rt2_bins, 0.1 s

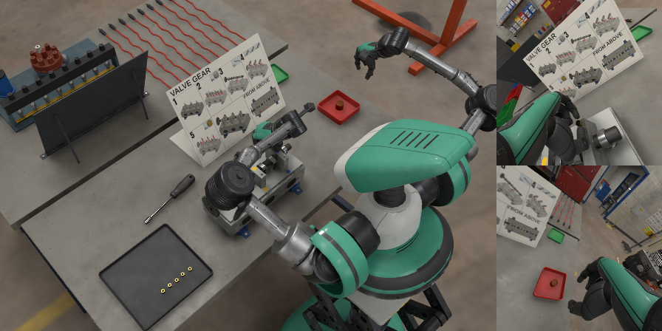R 472 -399 250, 0 0 -100, 97 -25 0, 23, tips 15 21 125, 15 73 125, 6 44 74, -10 40 66, -21 39 59. L 494 0 152, -1 -1 -100, -99 -15 1, 8, tips 18 -31 107, 18 -63 108, 6 -44 74, -10 -40 66, -21 -39 59. Base. Camera -263 698 1404, 47 -38 -80, -65 -76 -2

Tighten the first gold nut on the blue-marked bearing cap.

0 128 128 128 128 128 128 195 128 128 128 128 128 128 128 128 128 128 128 128 128 128 128 127 128 128 128 127 171 237 128 128 128 127 129 128 128 128 128 128 128 128 128 128 128 128 128 128
